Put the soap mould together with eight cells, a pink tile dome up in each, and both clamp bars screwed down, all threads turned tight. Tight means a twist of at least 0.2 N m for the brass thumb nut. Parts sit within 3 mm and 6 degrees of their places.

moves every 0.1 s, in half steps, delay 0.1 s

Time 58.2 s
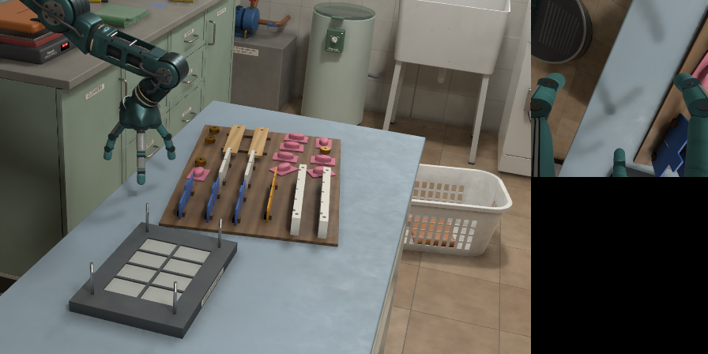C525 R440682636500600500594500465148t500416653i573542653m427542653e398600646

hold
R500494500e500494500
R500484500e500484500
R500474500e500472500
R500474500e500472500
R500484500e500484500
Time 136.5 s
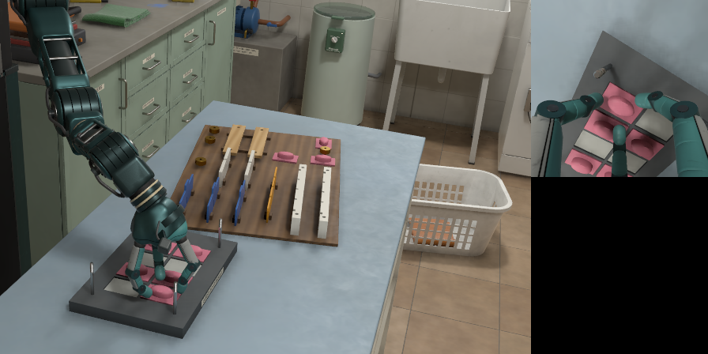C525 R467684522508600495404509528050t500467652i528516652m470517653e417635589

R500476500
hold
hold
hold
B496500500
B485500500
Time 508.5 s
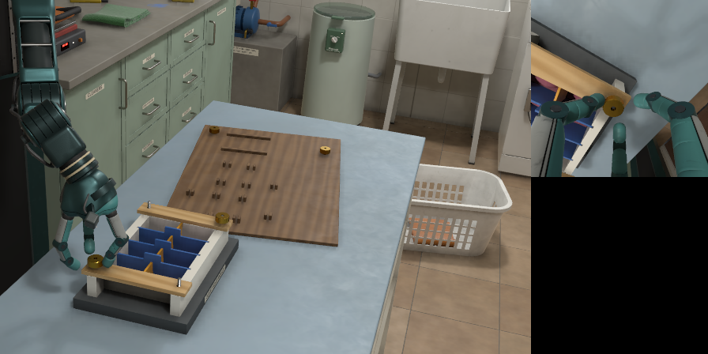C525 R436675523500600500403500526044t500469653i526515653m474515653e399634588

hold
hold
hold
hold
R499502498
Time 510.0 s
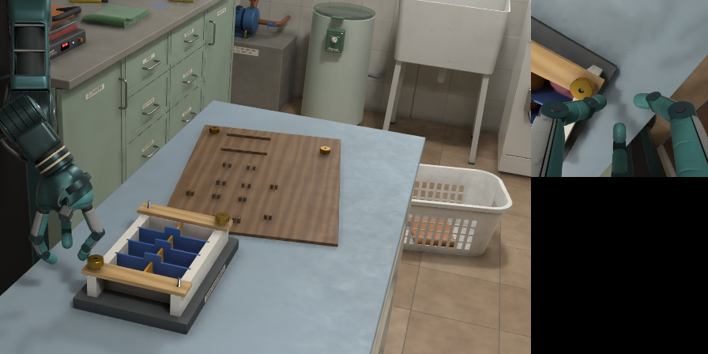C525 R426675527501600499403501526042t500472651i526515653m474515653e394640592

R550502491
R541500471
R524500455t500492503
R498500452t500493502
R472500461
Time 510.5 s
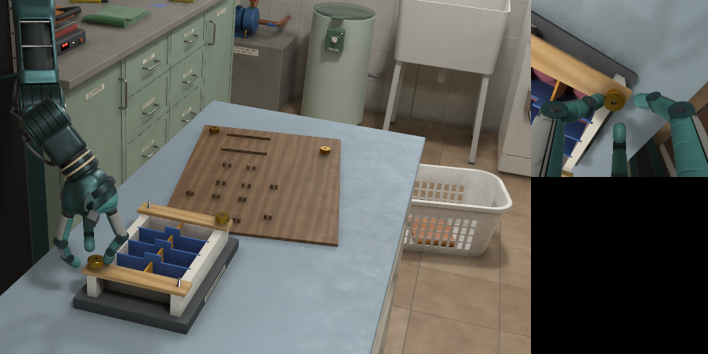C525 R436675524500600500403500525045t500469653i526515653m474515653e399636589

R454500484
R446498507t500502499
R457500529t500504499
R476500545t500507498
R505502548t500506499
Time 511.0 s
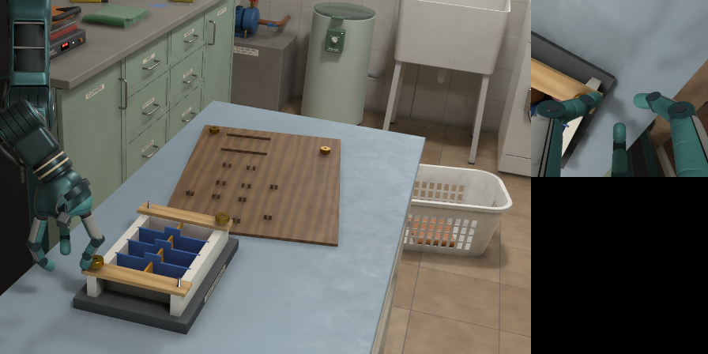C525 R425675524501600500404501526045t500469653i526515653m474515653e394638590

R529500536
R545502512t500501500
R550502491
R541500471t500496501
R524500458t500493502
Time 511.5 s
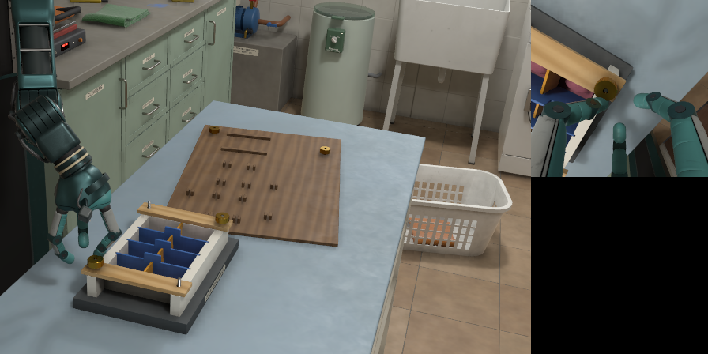C525 R434675527500600501403500525041t500474651i526515653m474515653e398638591

R498498452t500494502
R470500462
R454500484
R447500509t500502499
R458500530t500504499
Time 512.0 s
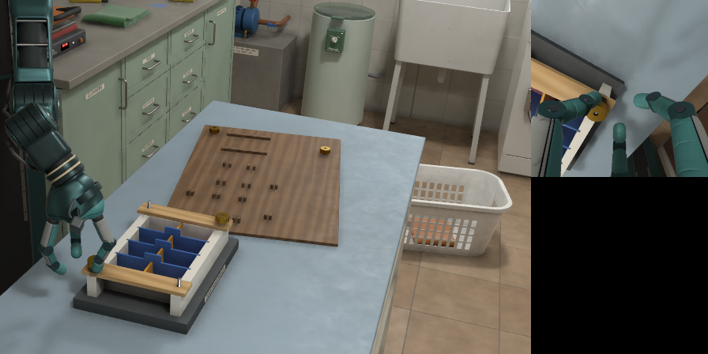C525 R428675520500600500403501526048t500463654i526515653m474515653e395634587

R476500545t500507498
R503502552
R524500544t500502499
R544500520t500501500
R551500495t500499500
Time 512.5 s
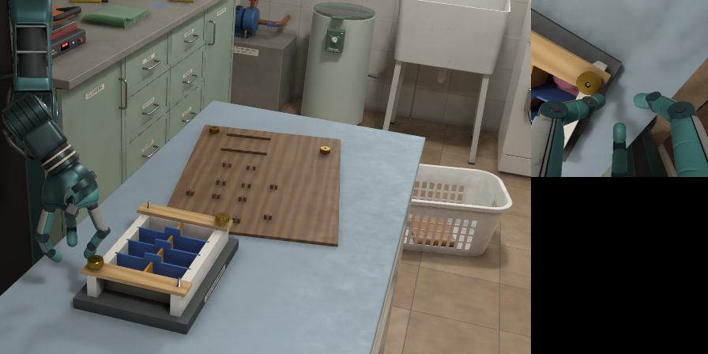C525 R428675530500600500403501526043t500470652i526515653m474515653e394641593

R539502469
R521500453t500499500
R494498450
R467498457
R449500480t500503500
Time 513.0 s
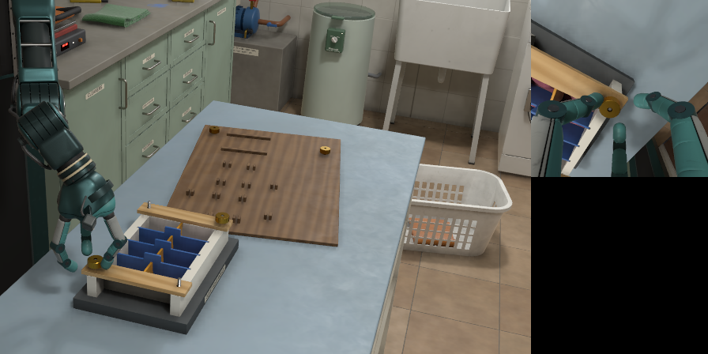C525 R433675520500600500403500525046t500466653i526515653m474515653e398633586

R444500504
R456500532t500505499
R475500548
R505500548t500500499
R530502538t500499500
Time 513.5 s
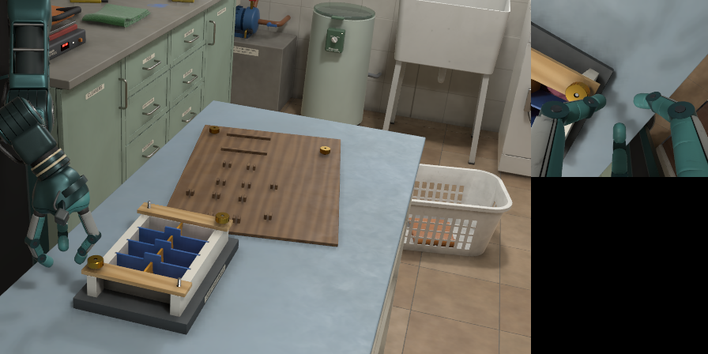C525 R424675526501600500403501526043t500471652i526515653m474515653e393639590

R549502517
R553500494
R541500471
R522498455
R494498450t500499501
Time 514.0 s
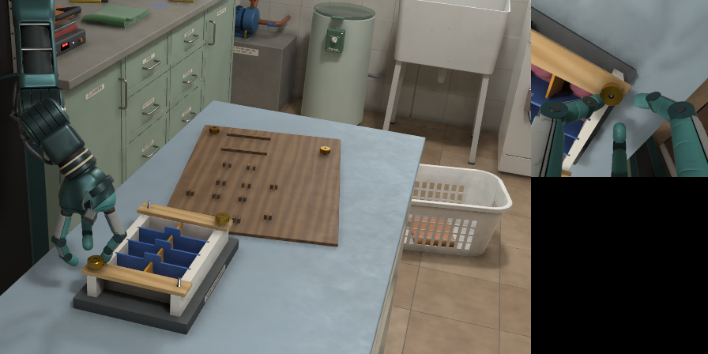C525 R435676526500600501403500526044t500470652i526515653m474515653e398638591

R467498455
R446500477
R442500505t500504499
R456500532
R478500548t500502499
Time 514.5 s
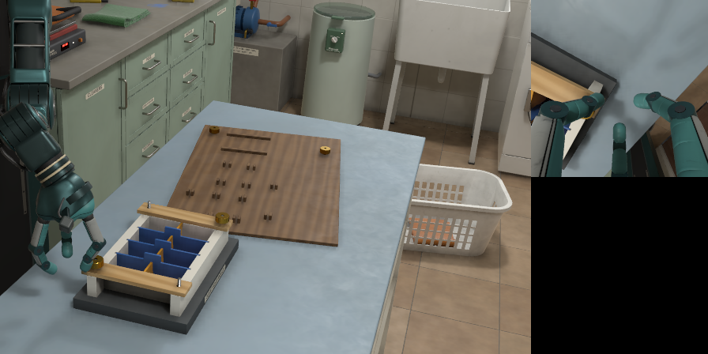C525 R426676521500600500403500526044t500469653i526515653m474515653e395634587

R508500549
R531502539t500499500
R546502516t500499500
R549500497
R534500493
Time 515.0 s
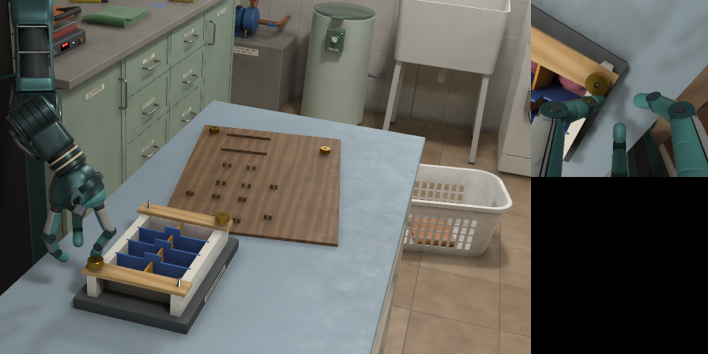C525 R432676529500600500403500526044t500470652i526515653m474515653e397640593

hold
R502500499
hold
hold
hold
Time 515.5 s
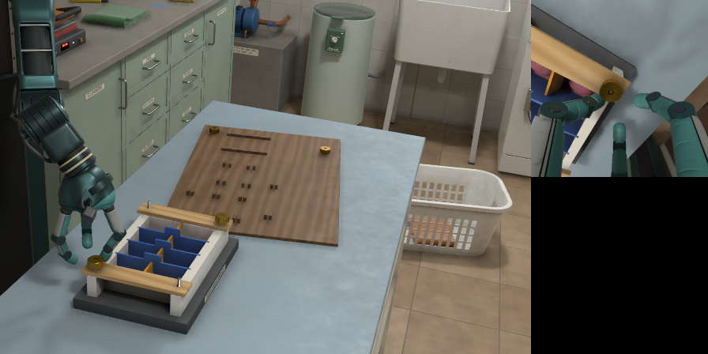C525 R434676528500600500403500526044t500470652i526515653m474515653e398639592

hold
hold
R497500500
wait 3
R508500480
R510500459
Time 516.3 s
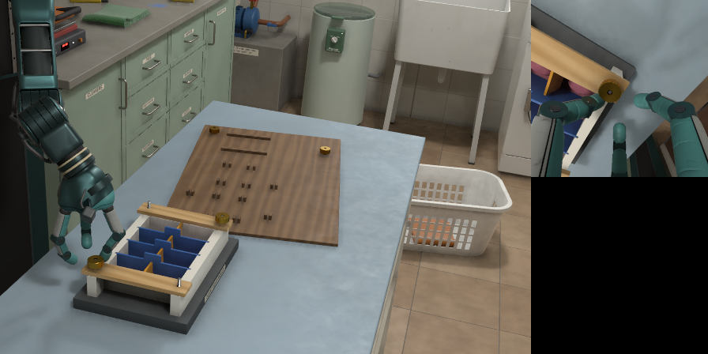C525 R434676527500600500403500526044t500470652i526515653m474515653e398638591

R493498449
R467498455
R449500477t500503499
R444500504t500505499
R456498532t500504499
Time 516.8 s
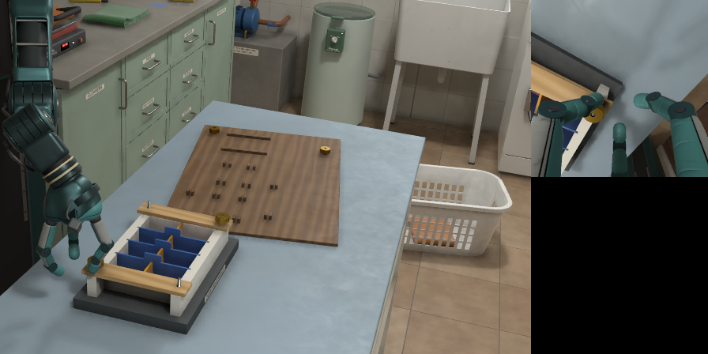C525 R427676520500600500403500526044t500469652i526515653m474515653e395634587

R478498548
R506500550t500499500
R530502538
R546502516
R553500494
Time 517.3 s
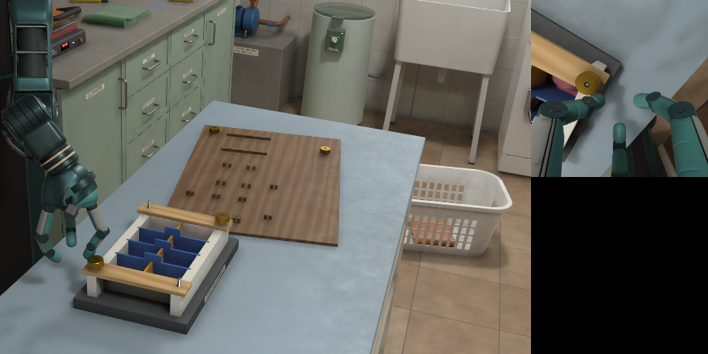C525 R428676529500600500403500526044t500470652i526515653m474515653e394641593

R541498471
R522498455
R493500449
R467500455t500502500
R446500477
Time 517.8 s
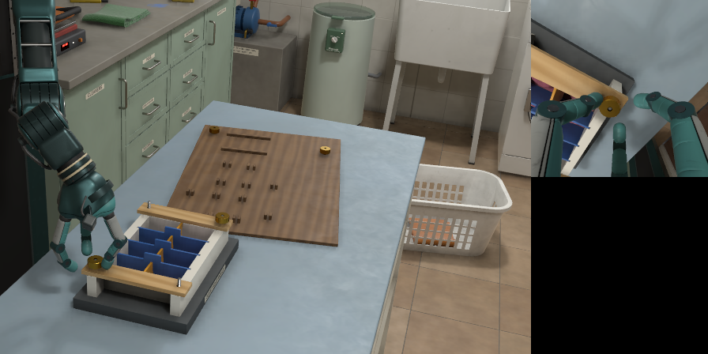C525 R433676520500600500403500525046t500466653i526515653m474515653e398633586

R442500505t500505499
R456498532t500504499
R478498548t500501500
R507500547
R530502538t500499500
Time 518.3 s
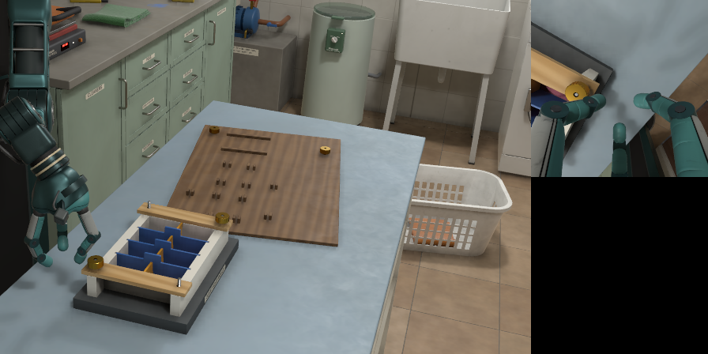C525 R424675527501600499403501526043t500471653i526515653m474515653e393640592

R546502516
R553500494
R541500471
R523498454
R493498446t500498501
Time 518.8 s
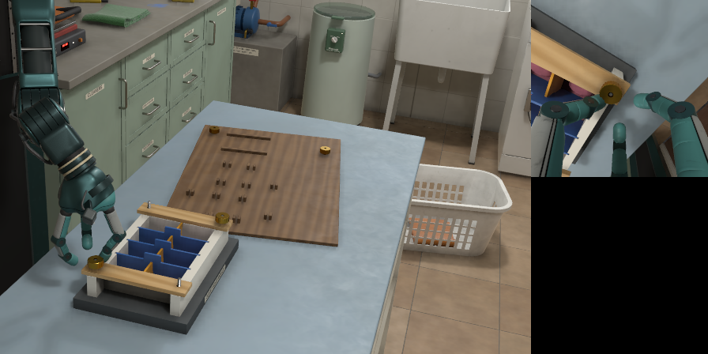C525 R435676526500600501403500525044t500470652i526515653m474515653e399636589

R472500451
R484502474
R509500496t500503499
R519498506
hold
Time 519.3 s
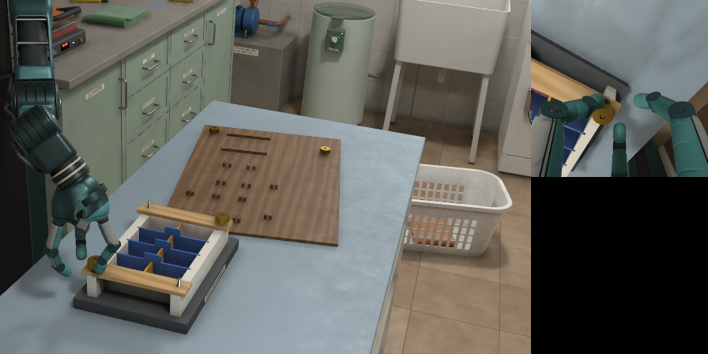C525 R434676519500600500403500526044t500469653i526515653m474515653e398632586

hold
hold
hold
hold
R500498500
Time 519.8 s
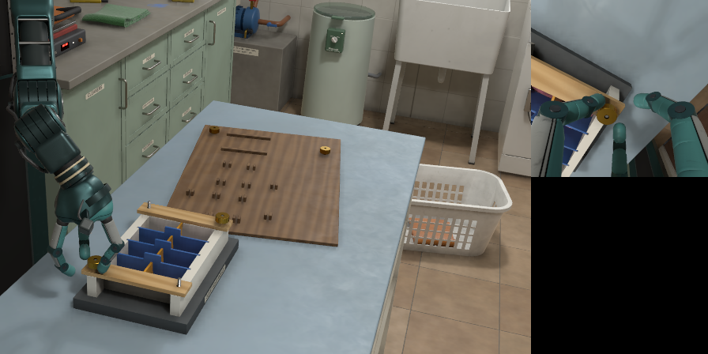C525 R434676519500600500403500526044t500470652i526515653m474515653e399632586

R500498500
hold
hold
hold
hold
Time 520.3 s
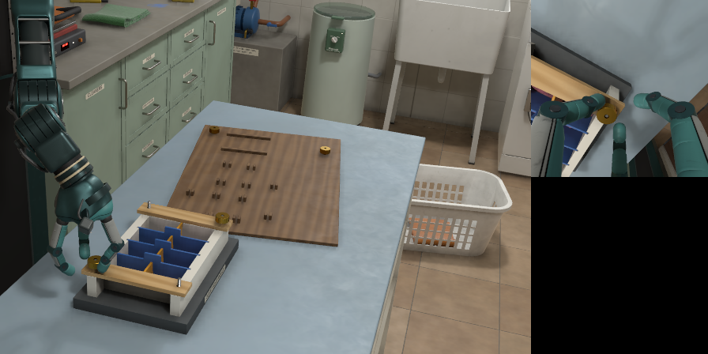C525 R434675519500600500403500526044t500470652i526515653m474515653e399632586

R505500504500476500500i498499500m501499500
R507500507500452500500t500506498i491495497m508495497
R509500506500440500500t500502500i497499500m502499500
R509500506500438500500t500504499i494497498m505497498
R509500506500440500500t500511496i488493494m512493495
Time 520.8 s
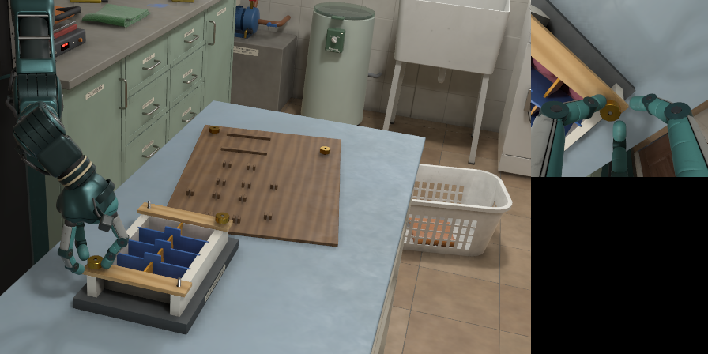C525 R436676520500600500401500488035t500472652i521512652m478513652e400625581

R507500507500440500500t500516493i481489489m519489490
R507500507500440500500t500512495i487493493m513493493
R506498505500444500500t500497502i511506505m491505504
R506498505500462500500t500496503i513508506m489506505
Ri514508506m488507505
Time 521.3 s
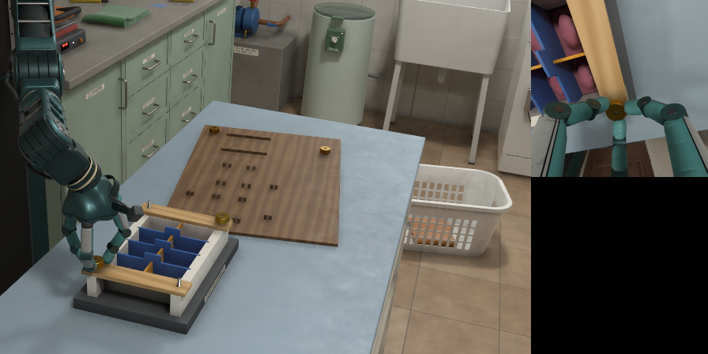C525 R438676521500600499417500444031t500475652i519511651m480512651e404610575

Ri506503502m495503502
Rt500501500i499500500m501500500
Rt500504499i496498499m504498499
Rt500506499i492495499m508495499
Rt500506500i490494500
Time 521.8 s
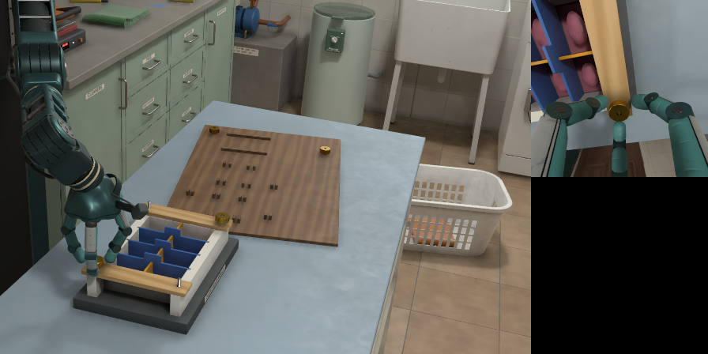C525 R438676522500600499418500443036t500475652i523513653m477513653e404610574

Rt500505500i495497500
Rt500504500i495497500m504497500
Rt500503499i495497498m504498499
Rt500510495i486492492m513492493
Rt500517492i478487486m521488487
R501500502501502502500t500516491m521488487
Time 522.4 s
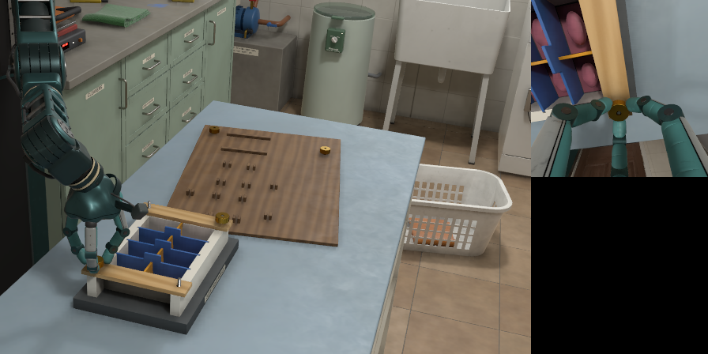C525 R438676522500600499418500443020t500481652i515509652m484509652e404610574

R501498502500520500500t500516492
R501498502500538500500i479488487
R501498502500534500500t500518491i477487485m522487486
hold
Rt500520489i475486483m524486484
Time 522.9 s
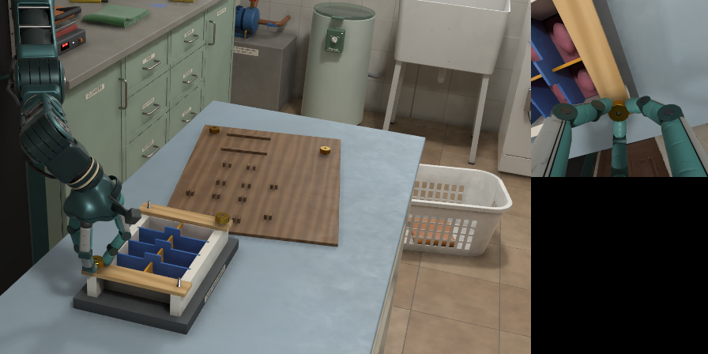C525 R438676522499600500408499460020t500481652i515509652m484509652e402618578

hold
R501498502499502498500
R501498502499520498500
R501498502500540500500
R501498502500534500500
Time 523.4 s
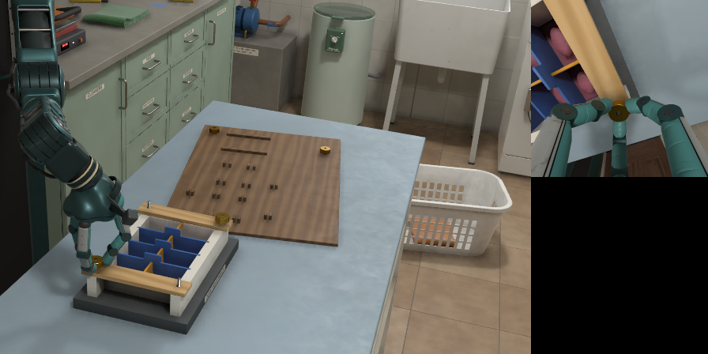C525 R438676522500600500405500468020t500481652i515509652m484509652e402620579

Rm525486483
hold
hold
R501498502500522500500
R501498502500542500500
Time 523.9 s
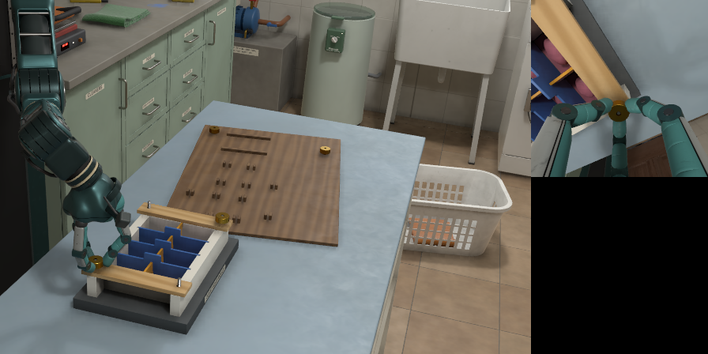C525 R438676522500600500401500484019t500481652i515509652m484509651e401625582

R501496502500534500500
R503498500500514500500i475485482
hold
hold
R503498500500522500500
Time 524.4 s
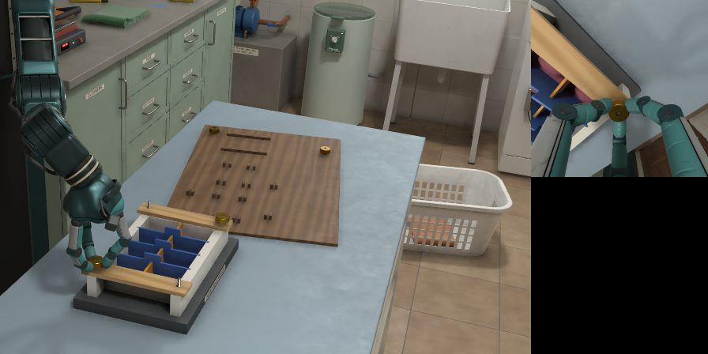C525 R438676522500600500400500499019t500481652i515508652m484509651e401629584

R503498500500542500500
R501496502499534498500
hold
hold
hold
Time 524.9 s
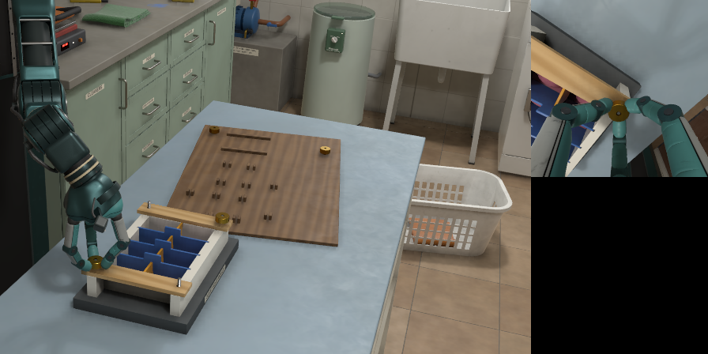C525 R438676522501600500402501519019t500481652i515508652m484509651e400632587

R503498500500524500500
R503498500500542500500
R503496500500534500500
hold
Rt500521488i475484482m525485482
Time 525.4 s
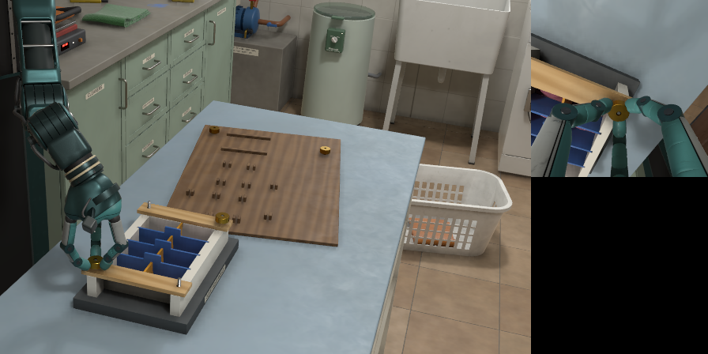C525 R438676522501600500407500538020t500481652i515509652m484509651e401635589

hold
R502496499498504501500
R502498499498524501500
R502496499500540500500i474484482m526484482
R502496499500532500500
Rt500522488i474484482m526484482
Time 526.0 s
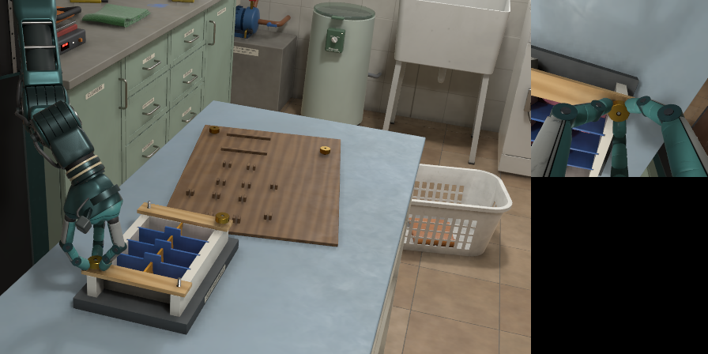C525 R438676522500600500415500553019t500481651i515508652m484509651e401637591

R502496499498504501500i474484481
Ri474483481
Ri474483481
R502496499500506500500
R502498499500524500500i474484482m526484482
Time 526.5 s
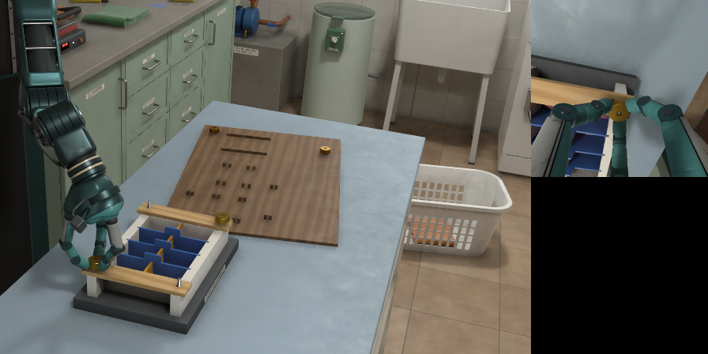C525 R438676522500600500417500555019t500482651i515509652m484509651e402637591

R502498499500540500500i474484482m526484482
R502496499500534500500i474483482m526484482
Rt500521488i474483481m526484482
Ri474483481m526485482
Rt500520489i474483481m525485482
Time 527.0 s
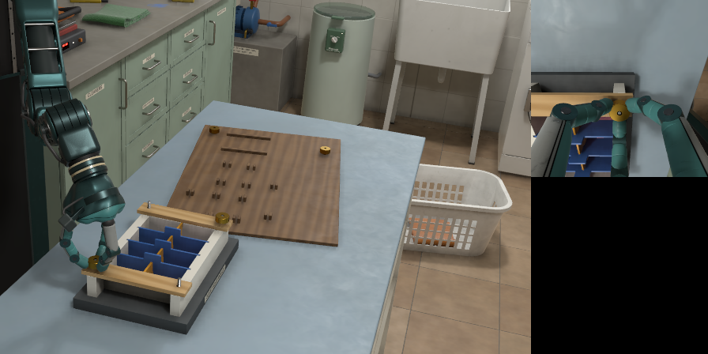C525 R438676522500600500430500571019t500482651i516509652m484509651e403638593

R499498498497504500500i473483481m525485482
R499498498497524500500i473483481m526485482
R499498498500540500500t500520489i473483481
R499498498500534500500i473483480
Ri473483480
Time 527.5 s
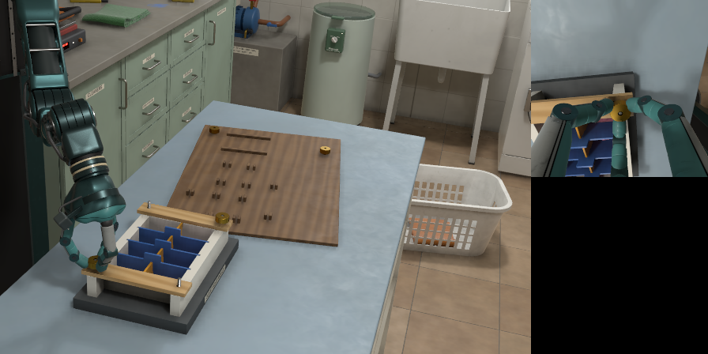C525 R438676522500600500443500582019t500483651i516509652m485509651e404639594

Ri472483481
Ri472483481
Rt500514493i478486487m520489488
Rt500505498i492495497m507496497
Rt500499500i501500500m499500500
R497498500t500499500
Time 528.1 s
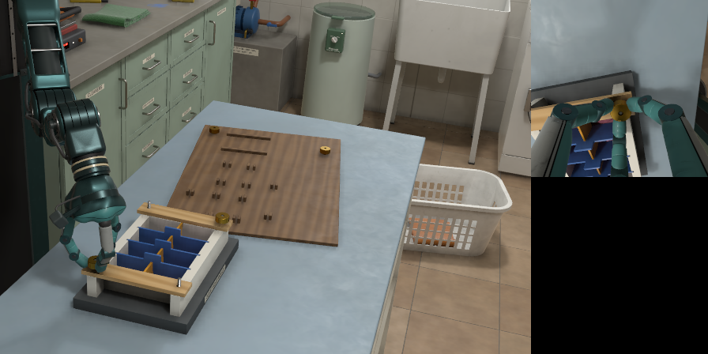C525 R438676522500600499445501583022t500482652i517510653m483510652e404639594

Rt500499499i501501499m499501499
R498500501t500498499i502501499m499500499
Rt500495500i505503500m497502500
Rt500494501m496502500
hold
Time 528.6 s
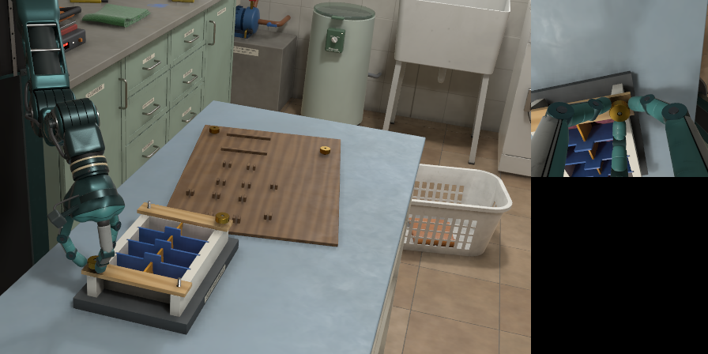C525 R438676522500600499445501584031t500476651i521512653m480512652e404639594

Rm498501501
Rm499501501
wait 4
R501500502
hold
hold
hold
R500500500500472500500
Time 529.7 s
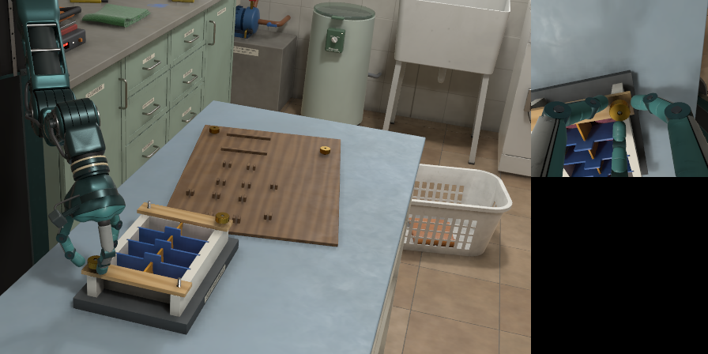C525 R438676522500600499445501584036t500474652i523513653m477513653e404639594

R500500500500442500500
R499500498500428500500
R499500498502428499500
R502500499502428499500
R502498499500426500500
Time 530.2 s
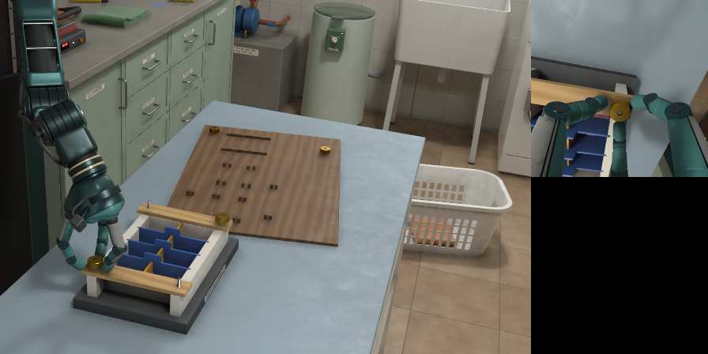C525 R438676522500600500411500546036t500474652i523513653m477513653e401635589

R500498500500426500500
R500498500500432500500
R499500498502456499500
hold
R500500500
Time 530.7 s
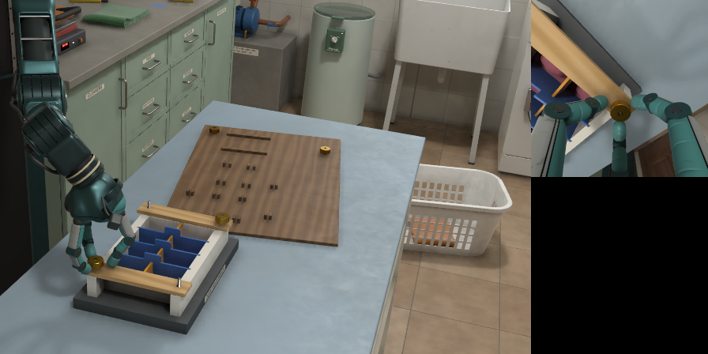C525 R438676522500600500400500495036t500474652i523513653m477513653e401627583

hold
Rt500502501i497498500m503498500
Rt500507501i495497500m505497500
Rt500509500
Rt500506500i495497500m505497500
Rt500504500i495497500m505497500
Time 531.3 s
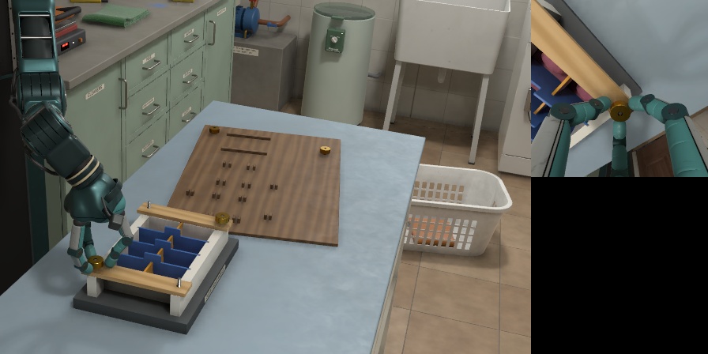C525 R438676522500600500400500495025t500481653i519511653m481511653e401627583

Rt500506497i492495496m508495496
Rt500512494i486492492m515491492
R500500500i485492491m515491491
R500498500500504500500t500509495i488493493m512493493
R500498500498526501500
